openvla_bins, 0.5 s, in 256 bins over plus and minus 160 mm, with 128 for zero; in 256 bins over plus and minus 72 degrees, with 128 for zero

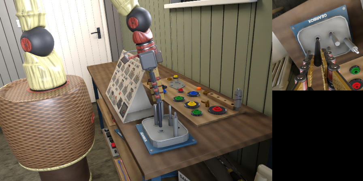R 81 23 784, 26 90 34, 7 -37 93, 14. Base. Camera 494, -10 -93 -36

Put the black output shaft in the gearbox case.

128 132 130 128 128 128 14 128 128 128
